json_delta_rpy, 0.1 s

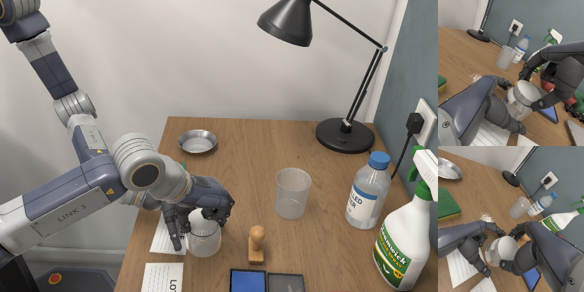R 552 -149 92, 0 0 -100, 82 57 0, 52, tips 17 14 125, 23 82 125, 5 80 125, -10 43 56, -22 41 51. L 541 -134 39, 58 -69 -42, -76 -65 0, 94, tips 15 7 124, 24 -102 125, 7 -101 125, -10 -39 64, -21 -40 59. Camera 613 -655 654, -5 80 -60, 100 6 0

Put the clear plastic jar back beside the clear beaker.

{"right": {"position": {"x": 6.9, "y": 1.0, "z": 14.8}, "rotation": {"roll": -0.4, "pitch": 0.5, "yaw": -1.0}, "grip": 0.38, "thumb": {"thumb_x": -0.7, "thumb_y": -1.0, "thumb_z": -0.1}, "index": {"index_x": 0.4, "index_y": 1.0, "index_z": 0.0}}, "left": {"position": {"x": -10.9, "y": 12.4, "z": 7.4}, "grip": 1.00}}
